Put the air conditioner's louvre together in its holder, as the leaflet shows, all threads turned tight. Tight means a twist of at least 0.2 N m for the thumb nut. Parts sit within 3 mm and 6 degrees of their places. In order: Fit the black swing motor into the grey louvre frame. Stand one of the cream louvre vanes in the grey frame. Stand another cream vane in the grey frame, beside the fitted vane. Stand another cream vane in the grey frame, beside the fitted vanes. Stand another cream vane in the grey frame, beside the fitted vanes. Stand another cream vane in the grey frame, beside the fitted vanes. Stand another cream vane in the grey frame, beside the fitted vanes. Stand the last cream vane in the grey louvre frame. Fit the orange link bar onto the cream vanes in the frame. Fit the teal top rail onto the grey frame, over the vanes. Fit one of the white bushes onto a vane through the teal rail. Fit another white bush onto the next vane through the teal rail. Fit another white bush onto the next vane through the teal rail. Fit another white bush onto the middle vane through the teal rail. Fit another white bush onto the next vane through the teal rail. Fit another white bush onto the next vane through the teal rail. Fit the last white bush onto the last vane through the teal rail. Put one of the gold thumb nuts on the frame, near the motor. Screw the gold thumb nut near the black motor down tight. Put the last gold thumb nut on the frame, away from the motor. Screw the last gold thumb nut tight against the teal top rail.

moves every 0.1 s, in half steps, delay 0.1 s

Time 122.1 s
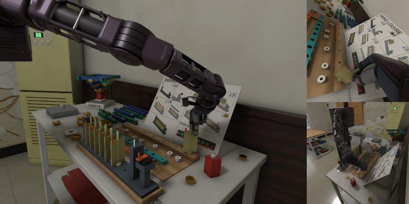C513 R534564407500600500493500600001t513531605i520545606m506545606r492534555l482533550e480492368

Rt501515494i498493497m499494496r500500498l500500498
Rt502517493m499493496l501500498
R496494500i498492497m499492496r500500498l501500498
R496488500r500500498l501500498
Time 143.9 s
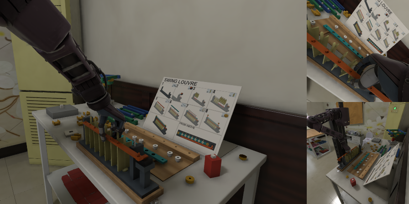C513 R462561382488599491574515566022t512522605i520557606m505556606r491534551l481534546e444478314

R498498502r500501503l501498503
Rr500500502
R498496502
R498492502l500501501
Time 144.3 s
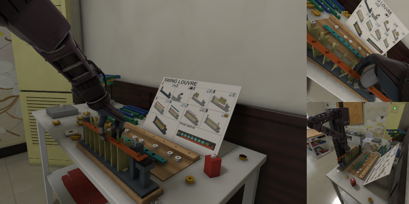C513 R462561382488599491574515566022t512522605i520556606m505556606r491534555l482532549e444478314

R498484502
R498476502
R501466512502500498500
R508458533
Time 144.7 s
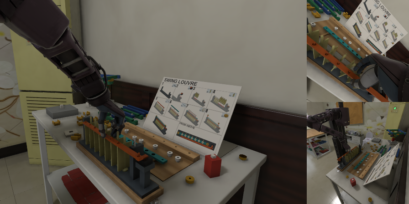C513 R462557383488599491574515566022t512522605i520556606m505556606r491534555l482533550e443477313

R518468567504498494500
R528496602506498492500e542526573
R535530624507498490500
R535556628507498490500
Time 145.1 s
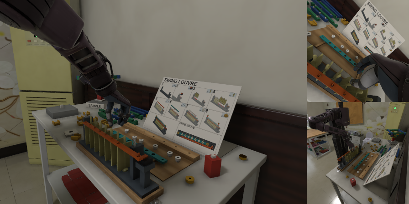C513 R466554397492600494574510567022t512522605i520556606m505556606r491534555l482533550e447479320

R531574620507500490500
R529580612509500490500
R523570591507500490500
R514554561504498492500
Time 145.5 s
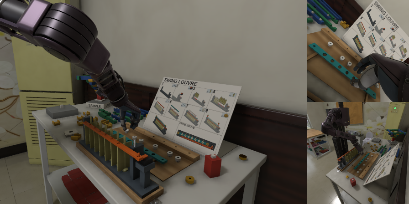C513 R473567421498600499574503568022t512522605i520556606m505556606r491534555l482533550e453491342

R506536530e496522536
R501522510502500498500
R500510502
hold
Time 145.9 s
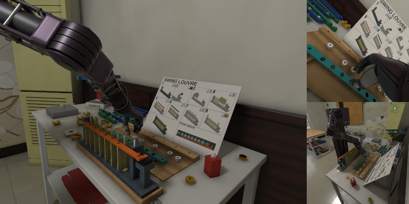C513 R475574427500600500573500568022t512522605i520556606m505556606r491534555l482533550e453496352

R498500500
hold
hold
R498500500
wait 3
R498520500t500495500i500506500m500505500
R498540500
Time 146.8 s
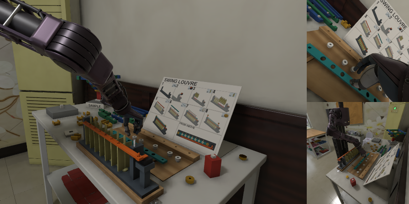C513 R475575426500600500573500568022t512522605i520556606m505556606r491534555l482533550e453497352

R498554500
R498552500
R496534500
hold
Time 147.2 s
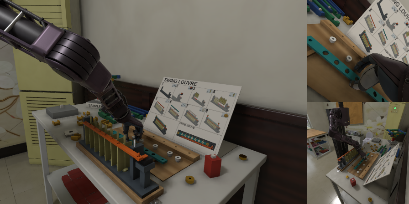C513 R475584426500600500573500568032t512517605i520562606m506561606r491534555l482533550e450502355

hold
hold
hold
hold
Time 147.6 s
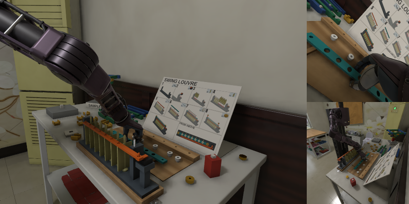C513 R475586426500600500573500568032t512517605i520562606m505561606r491534555l482533550e450503355

Rt500506500i500493500m500494500
hold
Rt500506500i500493500m500494500
Rt500505500i500492500m500494500
Rt501500500i500492500m500494500
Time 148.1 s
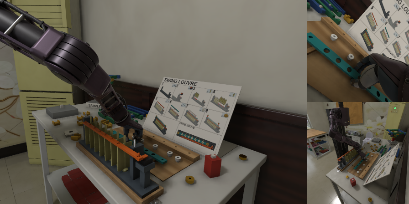C513 R475586426500600500573500568021t512522605i520556606m505556606r491534555l482533550e450503355

Rt501504499i499496499m500498499
R498500500498500500500t501513496i498495497m499496497r500500498l500500499
Rt502522493i498493496m499494496l501500498
Rt502522493i498491497m499492497r500500497
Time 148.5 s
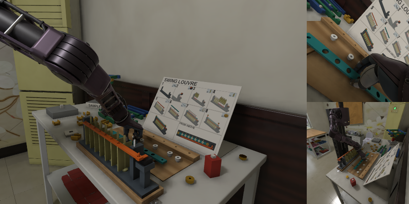C513 R475586426500600500573500568018t512522605i520552606m505553605r491534555l482533550e450503355

Ri499490497m500491497l501500498
Ri499489497r500500498l500500498
Rm500491496r500500498l500500498
Rr500500498l500500498
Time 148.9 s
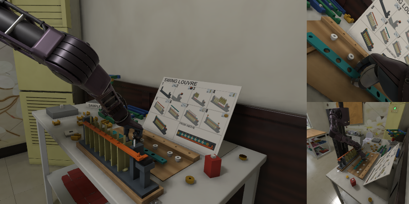C513 R475586426500600499573500568017t512524604i520553606m505553606r492534552l482533547e450503355

hold
R498496500r500500498l500501498
R498492500
R498484502
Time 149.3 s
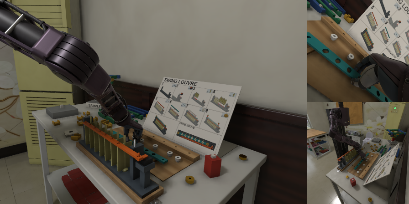C513 R475585426500600499573500568017t512524604i521553606m505553605r492534550l482534545e450503355

R498476502r500501498l500501499
R494464496
R487452485
R476430471e513458451
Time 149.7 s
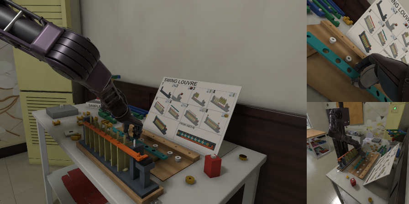C513 R474580426500600499573500568017t512524604i521553606m505553605r492535548l482535543e451501353

R461410454e512444431
R449396441e507436418
R442390432
R438398428
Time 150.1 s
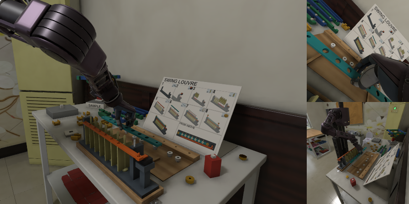C513 R467563416500600500573500568017t512524604i521553606m505553605r492535548l482535543e453491341

R434416422
R440446428
R453478447
R472502470
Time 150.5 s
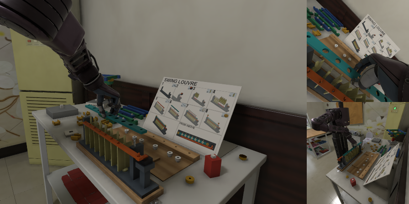C513 R456548402501600500574500568017t512524604i521553606m505553605r492535548l482535543e449482324

R487510487
R496508498
hold
R498502500
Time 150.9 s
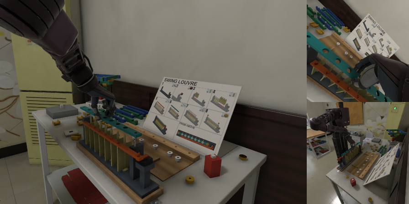C513 R453550399500600500573500568017t512524604i521553606m505553605r492535548l482535543e448481321

hold
hold
hold
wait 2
R500506502502502494500
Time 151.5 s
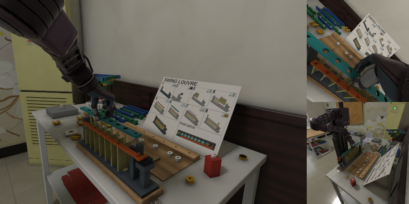C513 R453550399500600500573500568017t512524604i521553606m505553605r492535548l482535543e448481321

R500512502505506490500
R498512502504506492500
R498506502504502496500
R498500502502500498500
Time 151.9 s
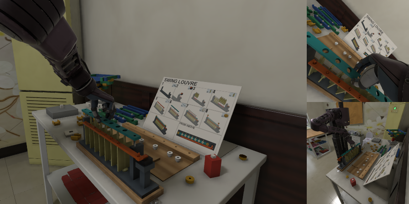C513 R454552399504600502575495566017t512524604i521553606m505553605r492535548l482535543e448483321

hold
hold
hold
hold
hold
R498500500
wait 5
R498500500500502498500
